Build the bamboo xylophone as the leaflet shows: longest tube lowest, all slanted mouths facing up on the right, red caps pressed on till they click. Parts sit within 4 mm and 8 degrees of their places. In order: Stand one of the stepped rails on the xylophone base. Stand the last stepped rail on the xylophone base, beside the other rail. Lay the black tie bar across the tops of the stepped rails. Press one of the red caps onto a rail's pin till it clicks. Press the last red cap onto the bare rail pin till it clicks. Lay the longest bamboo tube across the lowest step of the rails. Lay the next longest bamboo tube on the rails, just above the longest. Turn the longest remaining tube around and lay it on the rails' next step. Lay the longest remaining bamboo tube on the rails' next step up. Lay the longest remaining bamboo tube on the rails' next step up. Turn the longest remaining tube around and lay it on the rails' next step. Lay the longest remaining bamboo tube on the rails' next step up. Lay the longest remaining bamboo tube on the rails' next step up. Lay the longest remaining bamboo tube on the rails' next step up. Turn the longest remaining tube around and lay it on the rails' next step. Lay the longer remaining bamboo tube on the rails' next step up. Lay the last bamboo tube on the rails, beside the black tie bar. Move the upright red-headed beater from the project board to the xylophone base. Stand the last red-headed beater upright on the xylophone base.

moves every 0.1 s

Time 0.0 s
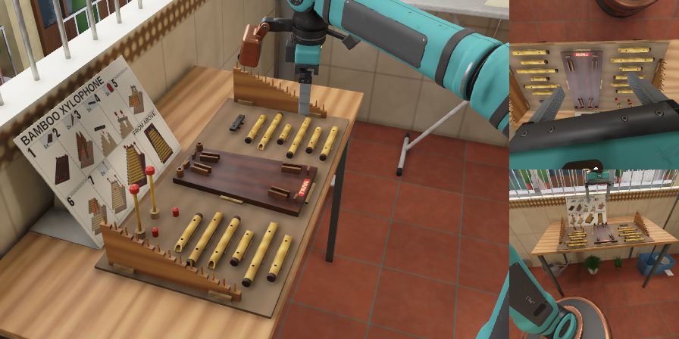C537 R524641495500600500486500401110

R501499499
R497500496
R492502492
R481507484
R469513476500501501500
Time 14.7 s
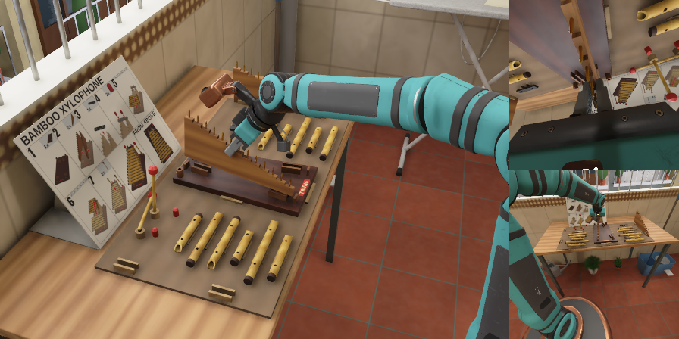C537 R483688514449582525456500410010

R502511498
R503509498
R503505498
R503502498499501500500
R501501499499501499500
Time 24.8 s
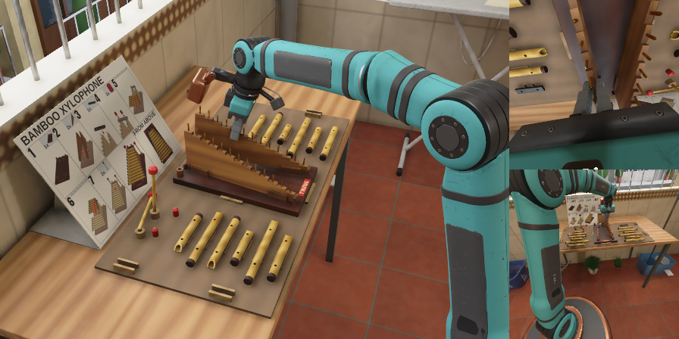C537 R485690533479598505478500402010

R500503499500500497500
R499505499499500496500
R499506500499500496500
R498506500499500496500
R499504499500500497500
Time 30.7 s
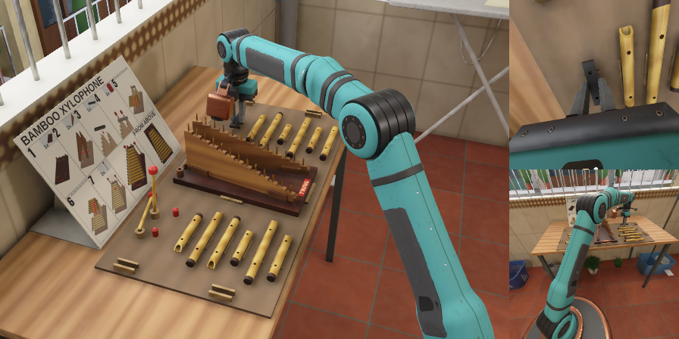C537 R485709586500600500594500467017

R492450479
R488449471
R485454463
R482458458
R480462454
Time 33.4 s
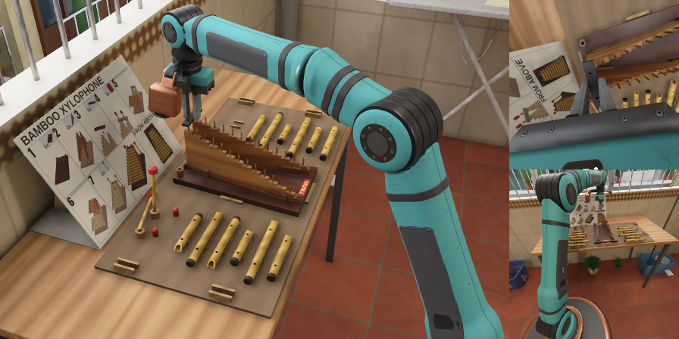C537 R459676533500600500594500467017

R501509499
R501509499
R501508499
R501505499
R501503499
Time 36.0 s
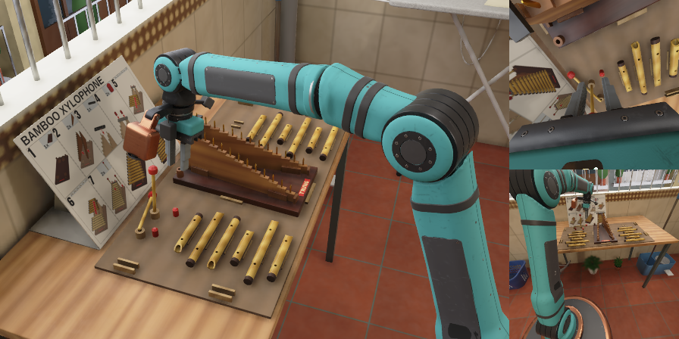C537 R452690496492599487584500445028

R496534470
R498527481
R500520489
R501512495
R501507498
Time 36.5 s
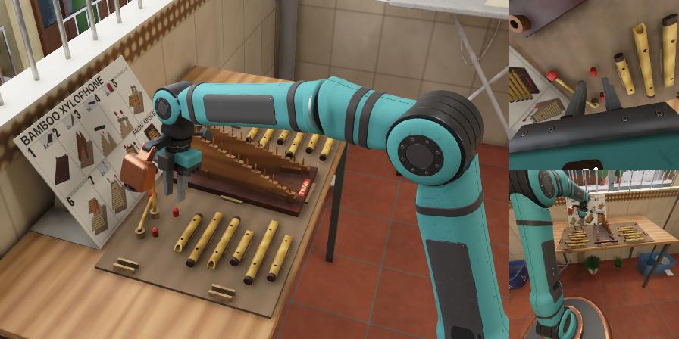C537 R451702488490599486583500444028

hold
R501500499
hold
hold
R500504499
R500509499
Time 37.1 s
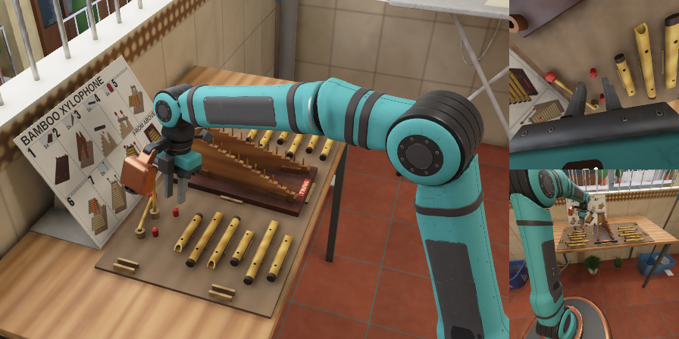C537 R451704487490598486583501444028

R500516498
R500518498
R500516499
R501511499
R501507499
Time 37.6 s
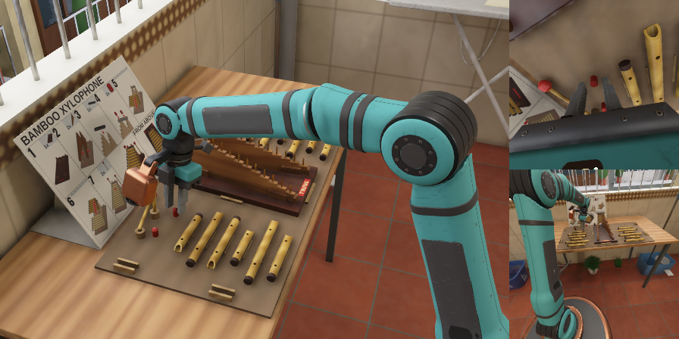C537 R451711487490598486583500444028

R501504499
hold
hold
R501499499500500500472
hold
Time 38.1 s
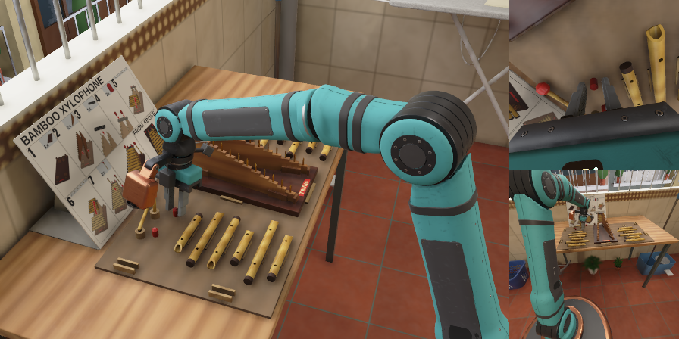C537 R451713487490598486583500444018

hold
hold
R500497499
R500492499
R501483500
R502467502
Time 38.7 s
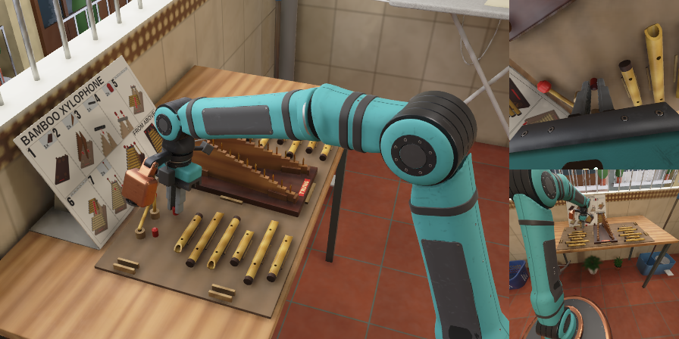C537 R451711487490598486583500444013

R502454506
R503447512
R505447519
R506450528
R507454534
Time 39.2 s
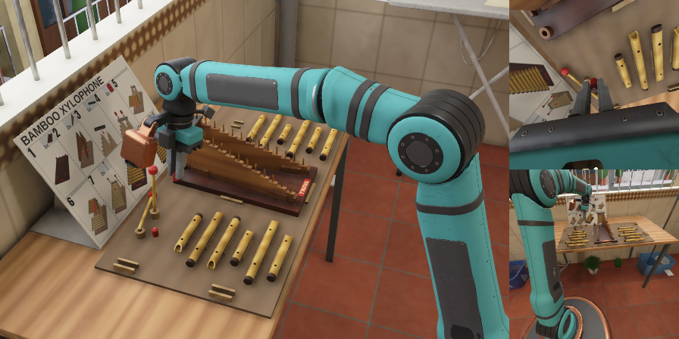C537 R452688494490598486583500444013

R508460541
R510465545
R510471550
R511474551
R511478553
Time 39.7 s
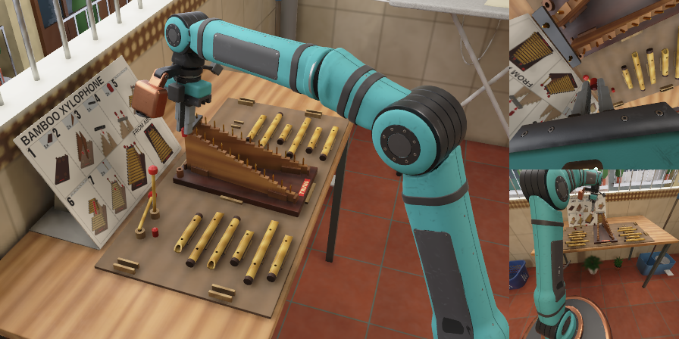C537 R457672516490598485583500444013

R511480552
R510487548
R508495541
R506503528
R503508515
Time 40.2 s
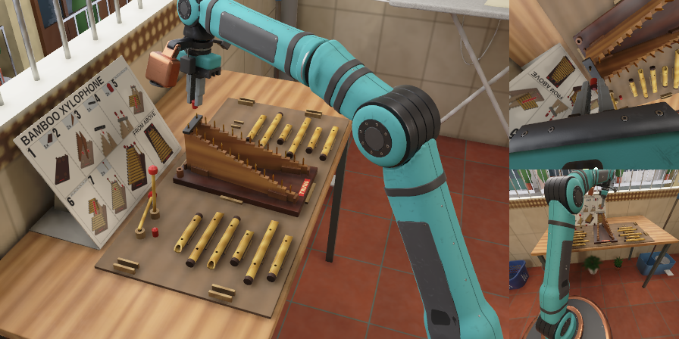C537 R461668537490598485583500444013

R502508505
R501507501
hold
hold
hold
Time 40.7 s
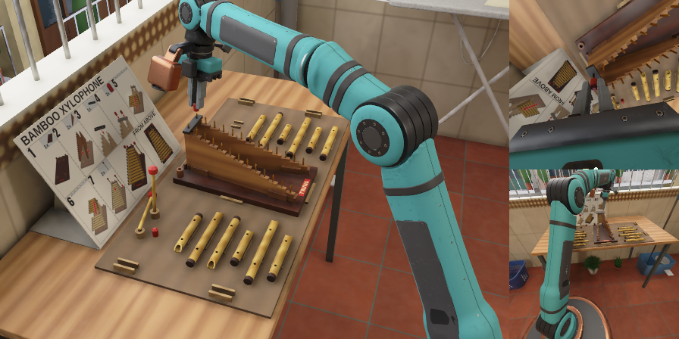C537 R461671539490598486583500444013

R501501499
R501503499
R501505499
R501506499
R501507499
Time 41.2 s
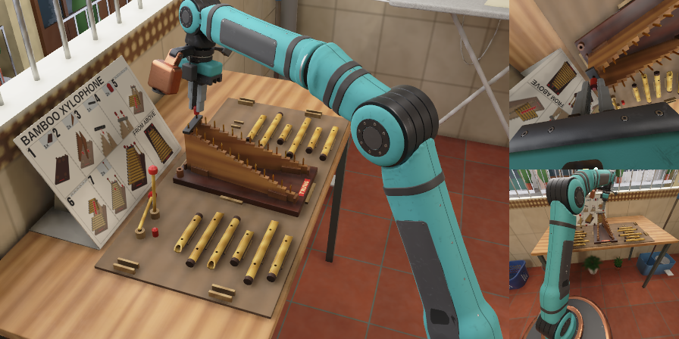C537 R461674539490598486583500444013

R501508499
R501508499
R501508499
R501507499
R501509499
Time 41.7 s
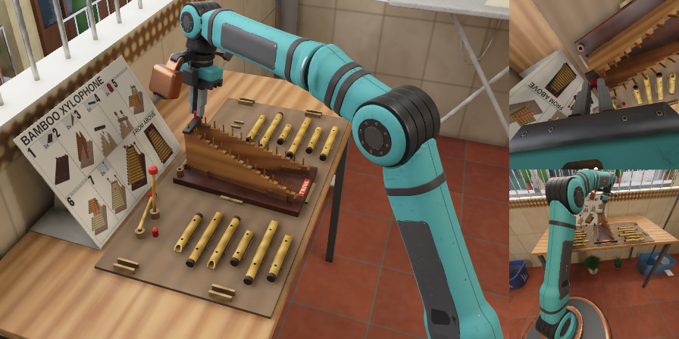C537 R461676539489598486583501444013

hold
hold
R501504499
R501501499
hold
hold
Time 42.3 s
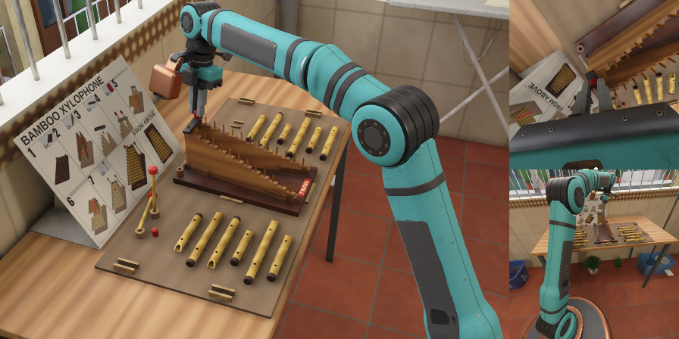C537 R461676539490598486583501444013

R501498499
hold
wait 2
R501498499500500500510
R501498499500500500508
hold
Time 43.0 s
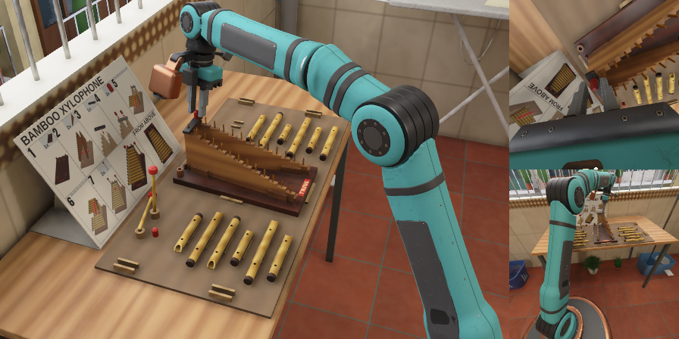C537 R461676539490598485583500444021

hold
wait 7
R501493498
R501486497
R499476490
R497468482500501500500
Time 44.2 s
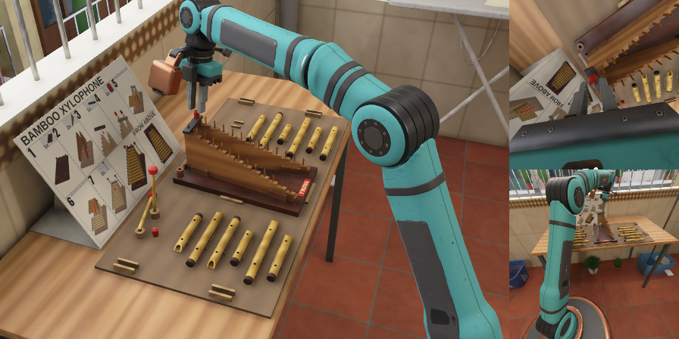C537 R461673538490598486583500444021

R493470466499505501500
R489478453497509502507
R487491443495514504500
R486500441494518506500
R485506440493521507500
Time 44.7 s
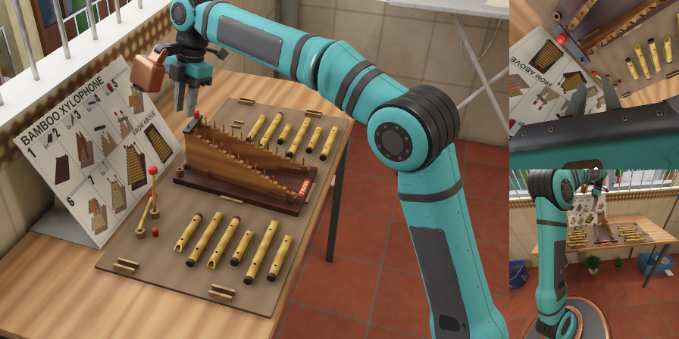C537 R455665517483597483572500430028

R485508440493522508500
R484510441494522509500
R485510442495522509500
R485511442495522509500
R485513442495521510500
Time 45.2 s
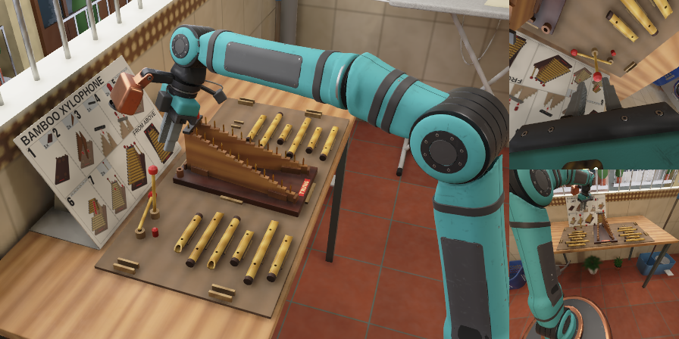C537 R447670490465592484543500410028

R486520447496520509500
R488529453498518508500
R491541466499513506500
R495550478499507504500
R498552490
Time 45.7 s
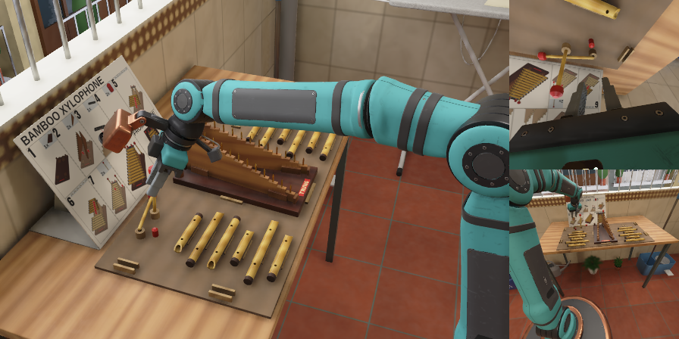C537 R442686471452587491519500402028

R500546496500501501500
R501534499
R502523499
R501514499
R501507499
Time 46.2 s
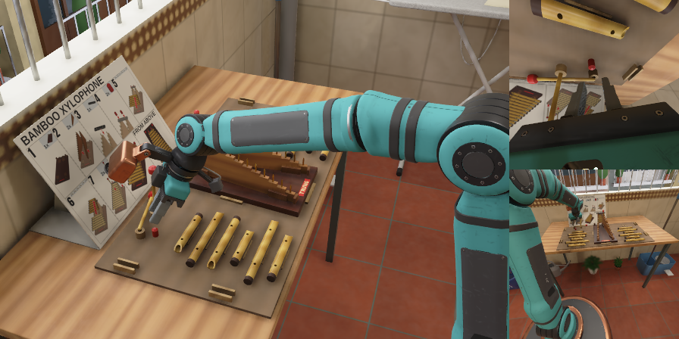C537 R441702470451587491518500402028

R501503499
hold
hold
hold
R500504499
R500509499
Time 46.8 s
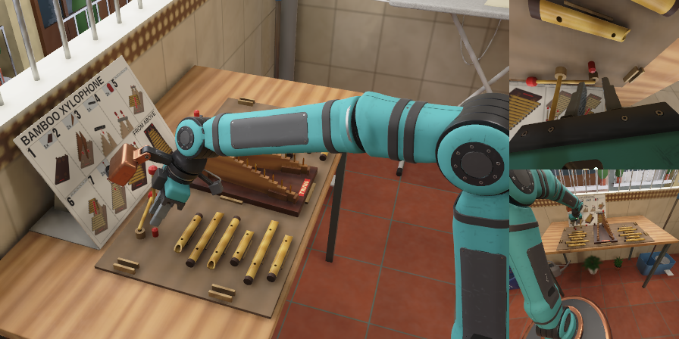C537 R441703470451587491518500402028

R500515499
R501517499
R501516499
R501512499
R501507499
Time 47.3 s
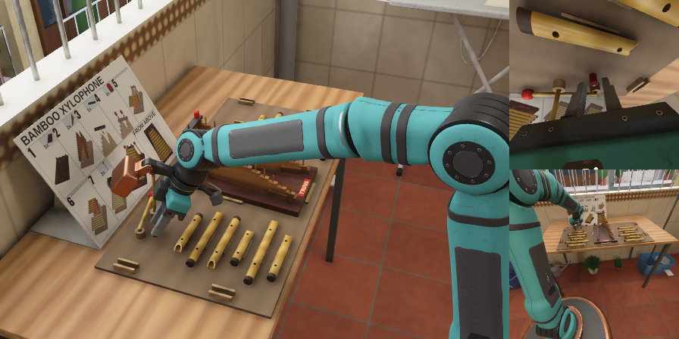C537 R441711470451587491518500402028

R501504499
hold
hold
hold
R500499500500500500472
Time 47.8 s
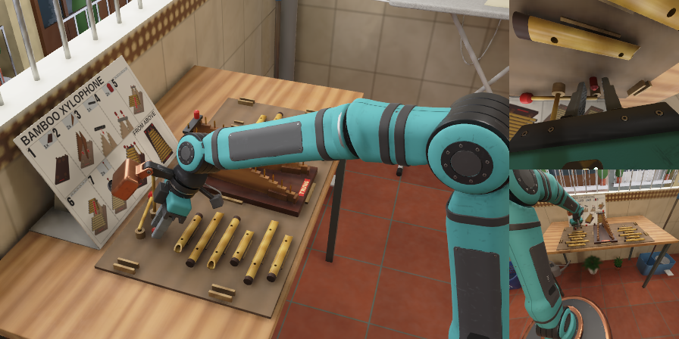C537 R441712470451587491518500402028

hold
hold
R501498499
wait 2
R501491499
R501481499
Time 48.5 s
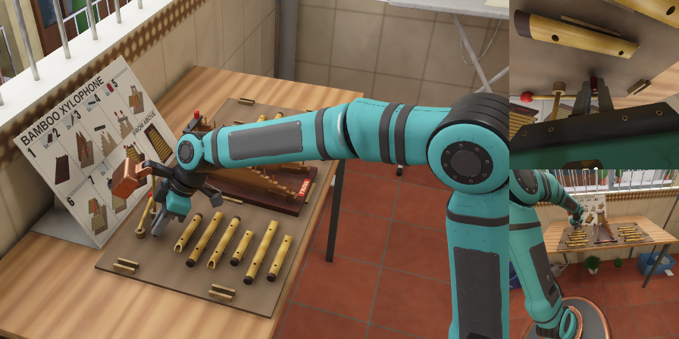C537 R441711470451587491518500402013

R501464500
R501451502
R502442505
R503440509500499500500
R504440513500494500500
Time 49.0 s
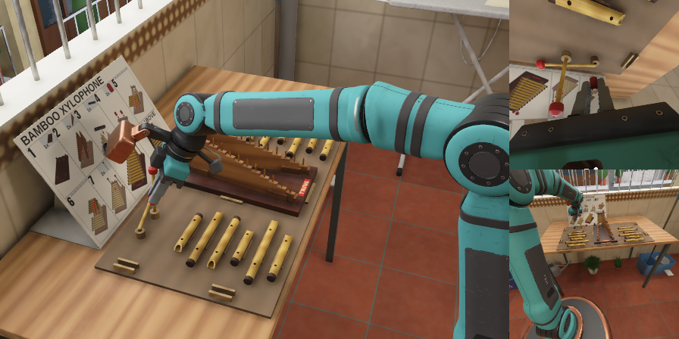C537 R442687473451587491519500402014

R505442519500487500500
R507448526500476500500
R510456534500467500500
R512468543500461500500
R514478550499459500500
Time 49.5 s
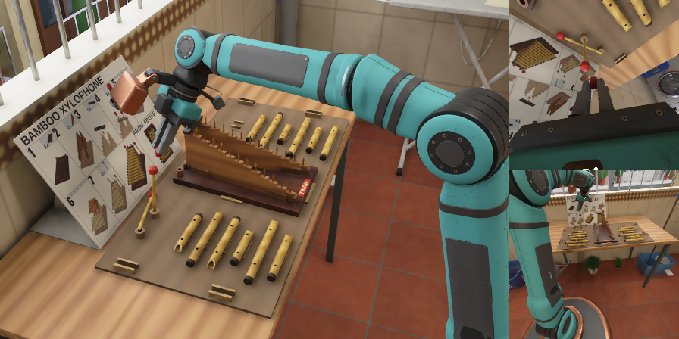C537 R446666488460587471561501421013

R515489554499459499500
R516497556499459499500
R517501556500459499500
R517503556500460499500
R515505552500466499500
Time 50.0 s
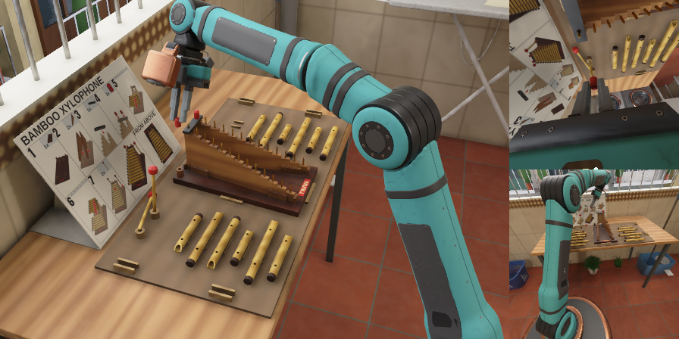C537 R454665515486587452597501474013

R512508546499474499500
R509510533500485499500
R506510521
R503508508
R502506503
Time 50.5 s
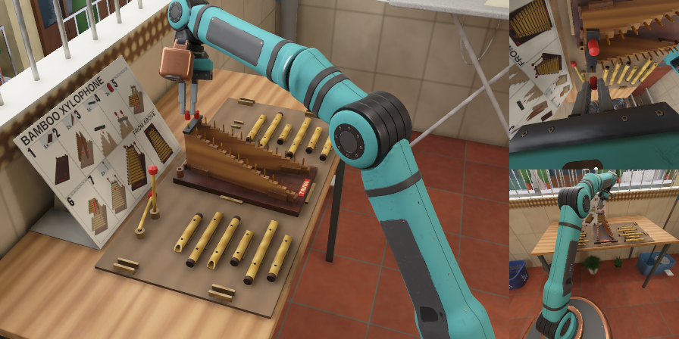C537 R457670527496587450600500492013

R501504500
hold
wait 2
R500501499
R500503499
R501505499
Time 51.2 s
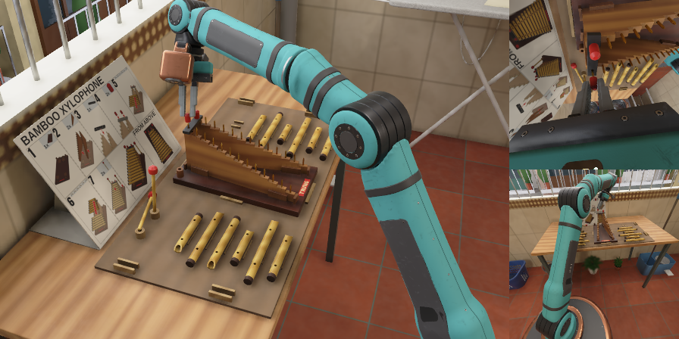C537 R457671527496587450600500492013

R501506499
R501507499
R501508499
R501509499
R501508499
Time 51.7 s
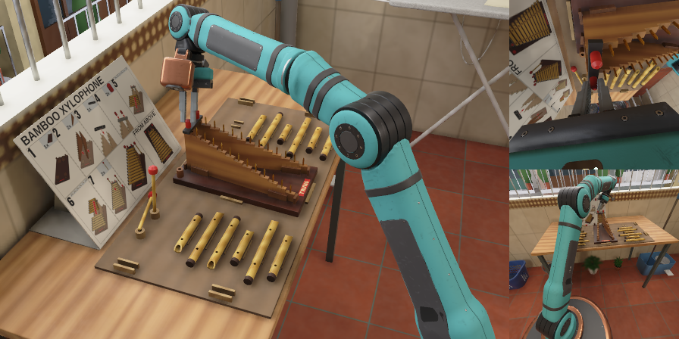C537 R457676527496587450600500492013

R501507499
R501509499500500500500
R501509499
hold
R500505499
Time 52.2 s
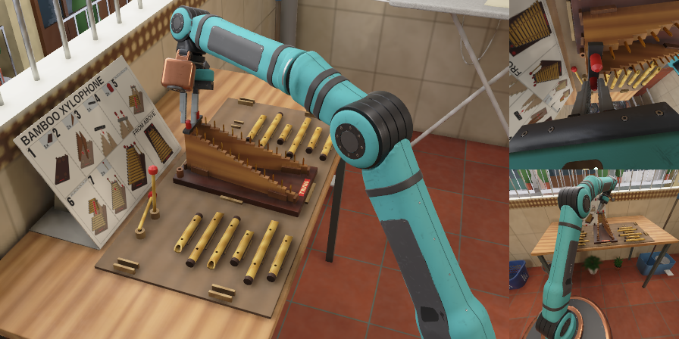C537 R457676527495586450600501492013

R500501498
R500500498
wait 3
R501498499
hold
hold
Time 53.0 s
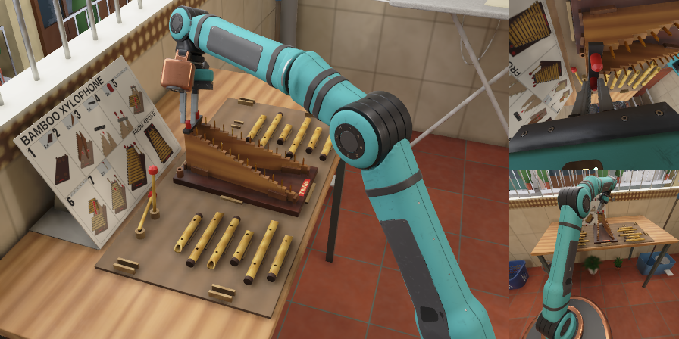C537 R457676527496587450600500492013

hold
R501498499500500500510
R501498499500500500508
hold
hold
R501496499
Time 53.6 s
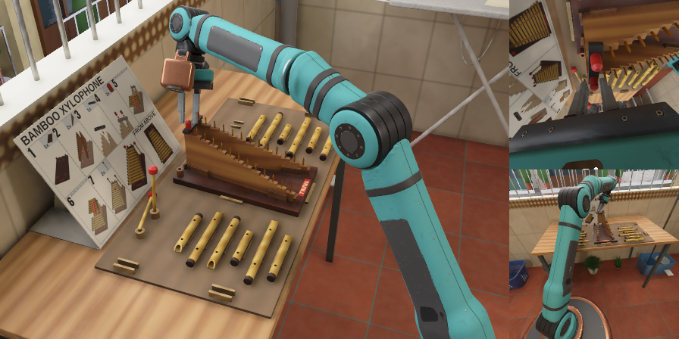C537 R457676527496587450600500492021

R502489499
R506482502
R516478507
R528482515501500500500
R541493522503501499500
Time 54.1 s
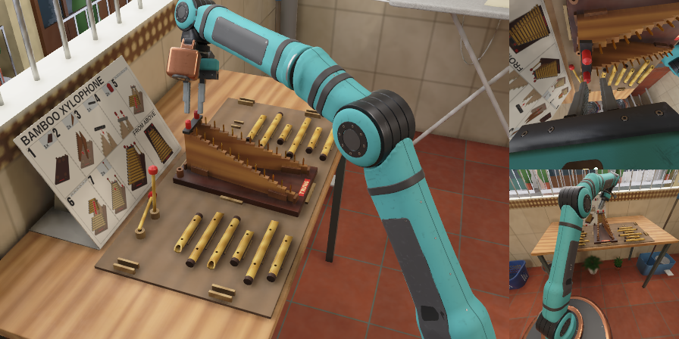C537 R462670530496587451600500492021

R549505528506502498511
R553515531510505496500
R553520532514506495500
R553522532516507494500
R553522532516507493500
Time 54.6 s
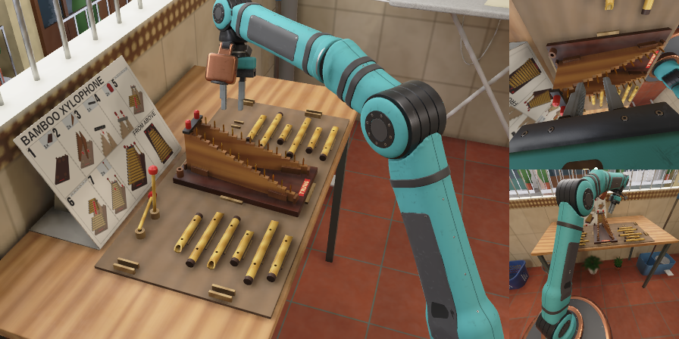C537 R486677544498594465599496484032

R554522532516507492500
R553523532516507492500
R554522532516507491500
R553523532515506492500
R552525531512505493500
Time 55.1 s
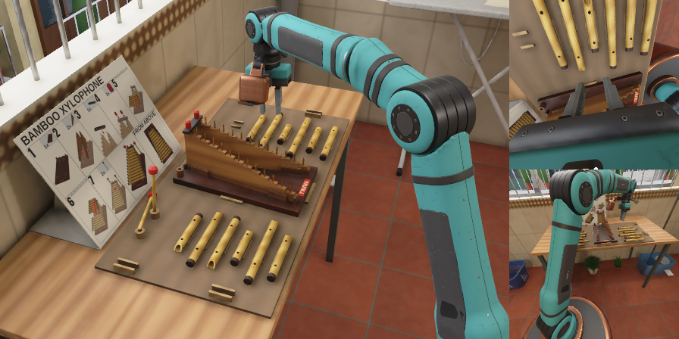C537 R511688559508599488595489471032

R549526528509504495500
R543529525
R534528519
R522525512501500499500
R512518505
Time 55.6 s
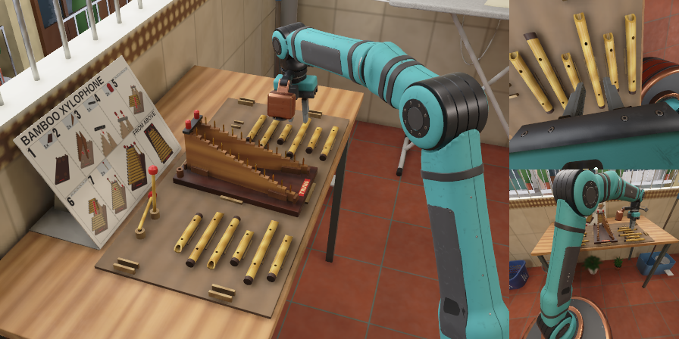C537 R530702570512599495593487467032

R505511501
R502506499
R500502499
hold
hold
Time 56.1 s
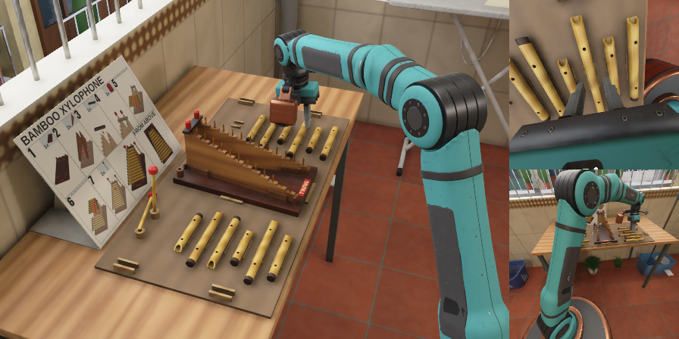C537 R531705570513599495593486467032

hold
R501506499
R500513498
R500518498
R500517498
R501513499
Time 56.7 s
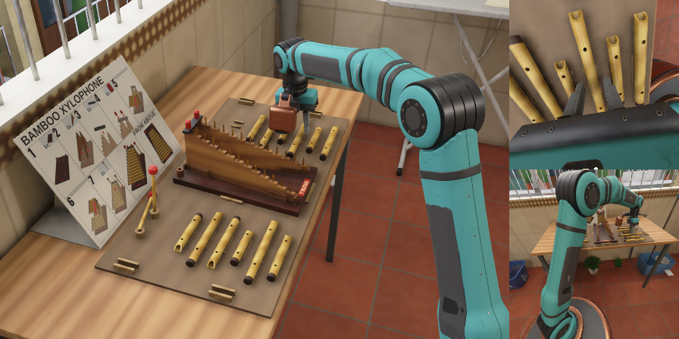C537 R530711570513599495593486467032

R501508499
hold
hold
hold
R501499499500500500468
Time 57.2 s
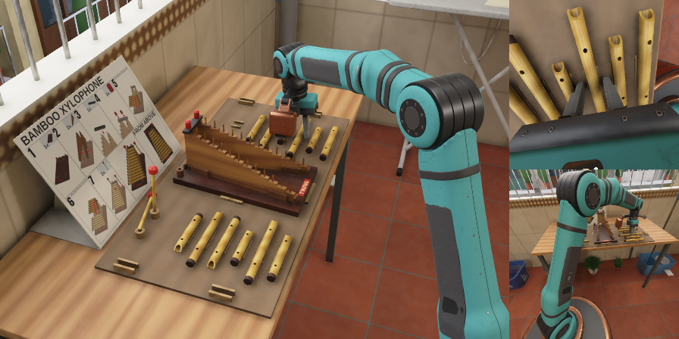C537 R530714570513599495593486467032

hold
hold
hold
R500494499
R500486499
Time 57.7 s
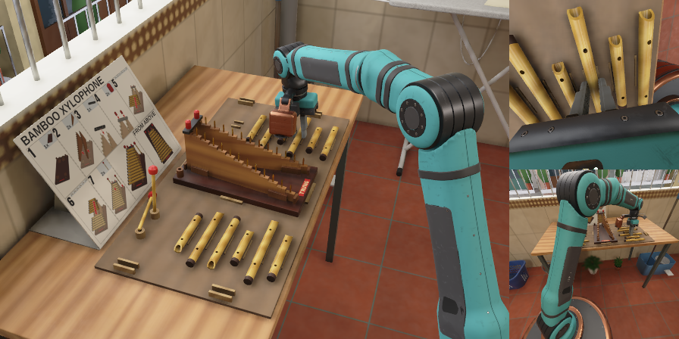C537 R531714570513599495593486467017

R500472495
R500457487
R499450475
R498454462
R497465451
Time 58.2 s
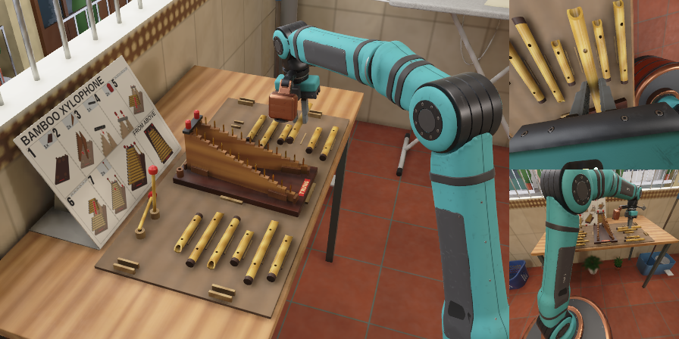C537 R529695560513599496593486467017

R496475443
R496484438
R496490437
R495495437
R495498437
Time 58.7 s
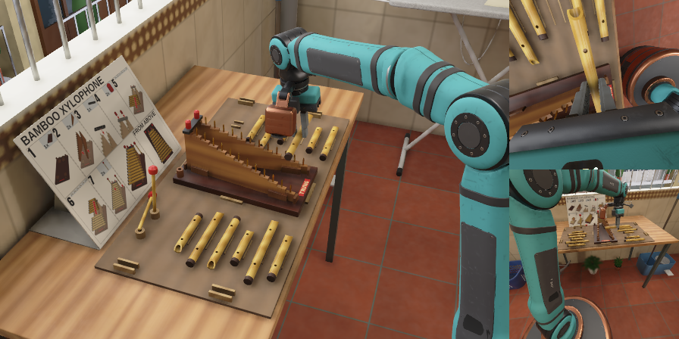C537 R527689531513599496593486467017

R495502439
R496506444
R497511456
R498514472
R499513486
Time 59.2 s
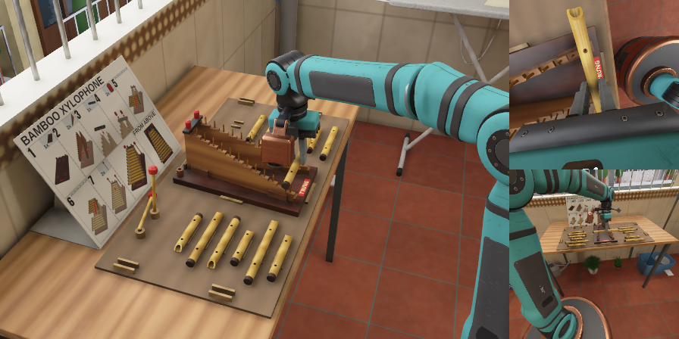C537 R524694511513599496593486467017

R500510494
R501505498
hold
hold
R501499499
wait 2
R501500499500499499500
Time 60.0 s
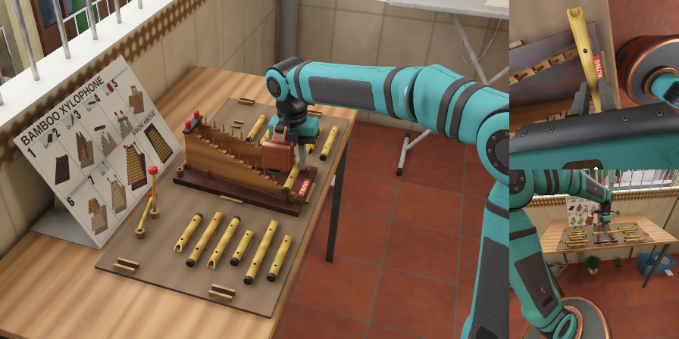C537 R524697510513599495593486467017

R501502499500499498500
R501504499
R501506499
R501508499
R500509499
